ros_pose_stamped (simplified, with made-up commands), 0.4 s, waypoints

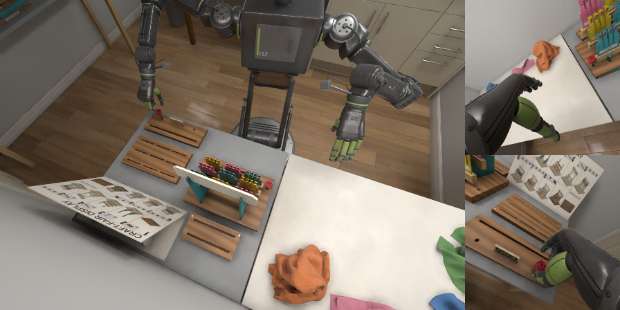R 307 -487 111, 3 16 -99, 99 -14 1, 26, tips 15 19 124, 15 75 125, 6 44 74, -10 41 66, -22 39 60. L 434 249 236, 0 0 -100, -100 0 0, 96, tips 15 12 123, 21 -106 124, 4 -106 125, -13 -107 122, -28 -104 102. Base. Camera 870 13 876, -45 -13 -88, -21 98 -3
right_pose: {position: {x: 0.3065, y: -0.4872, z: 0.1106}, orientation: {x: -0.752, y: -0.654, z: -0.065, w: 0.051}}
right_gripper: {position: 0.0258}
right_thumb: {thumb_x: 0.0149, thumb_y: 0.0186, thumb_z: 0.1241}
right_index: {index_x: 0.0155, index_y: 0.0751, index_z: 0.1252}
right_middle: {middle_x: 0.0062, middle_y: 0.0438, middle_z: 0.0741}
right_ring: {ring_x: -0.0099, ring_y: 0.0407, ring_z: 0.0656}
right_little: {little_x: -0.0216, little_y: 0.0390, little_z: 0.0596}
left_pose: {position: {x: 0.4340, y: 0.2488, z: 0.2357}, orientation: {x: 0.707, y: -0.707, z: -0.001, w: 0.001}}
left_gripper: {position: 0.0960}
left_thumb: {thumb_x: 0.0150, thumb_y: 0.0120, thumb_z: 0.1231}
left_index: {index_x: 0.0211, index_y: -0.1056, index_z: 0.1242}
left_middle: {middle_x: 0.0040, middle_y: -0.1062, middle_z: 0.1253}
left_ring: {ring_x: -0.0126, ring_y: -0.1069, ring_z: 0.1215}
left_little: {little_x: -0.0282, little_y: -0.1044, little_z: 0.1022}
base: {forward: 0.0000, left: 0.0000, turn_left: 0.000}

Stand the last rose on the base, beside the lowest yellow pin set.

right_pose: {position: {x: 0.3029, y: -0.5046, z: 0.1014}, orientation: {x: -0.761, y: -0.644, z: -0.064, w: 0.055}}
right_gripper: {position: 0.0259}
right_thumb: {thumb_x: 0.0150, thumb_y: 0.0184, thumb_z: 0.1241}
right_middle: {middle_x: 0.0061, middle_y: 0.0439, middle_z: 0.0738}
right_ring: {ring_x: -0.0099, ring_y: 0.0407, ring_z: 0.0657}
right_little: {little_x: -0.0211, little_y: 0.0390, little_z: 0.0591}
left_pose: {position: {x: 0.4341, y: 0.2487, z: 0.2359}, orientation: {x: 0.707, y: -0.707, z: -0.001, w: 0.001}}
base: {forward: 0.0001, left: 0.0002, turn_left: 0.000}
